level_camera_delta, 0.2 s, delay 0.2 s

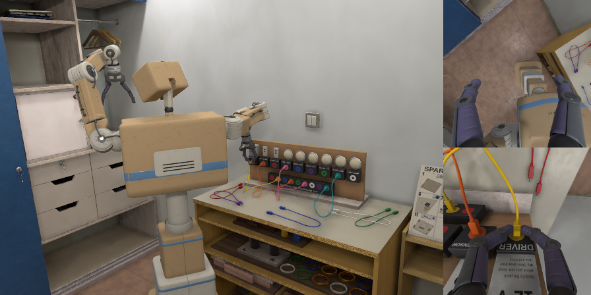R 153 583 2041, 16 97 20, -78 0 62, 10, tips 0 -14 145, 0 13 146. L -516 153 1708, -4 99 15, 95 -1 30, 126, tips 0 75 146, 0 -74 147. Base. Camera 741, -1 23 97, 100 5 0

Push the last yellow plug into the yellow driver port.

R494492492501498502490t500511496i500483492 L502500500500500500500 B500500500
